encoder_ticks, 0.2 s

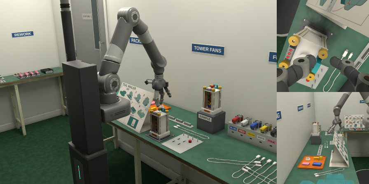R joints -8 24 -1 123 -9 39 -28, 500 56 226, 0 0 -100, 91 41 0, 26, tips 0 -26 176, 30 125 156, 0 24 179, -30 125 157. Torso joints 866. Base. Camera -709 -1259 881, 59 75 -31, 78 -63 -4
1953,2321,2033,3442,1948,2490,1727,26,0,-26,176,30,125,156,0,24,179,-30,125,157,866,0,0,2048

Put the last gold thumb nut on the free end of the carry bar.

1949,2327,2028,3442,1954,2483,1747,26,0,-26,176,30,125,156,0,24,178,-30,125,157,866,0,0,2048
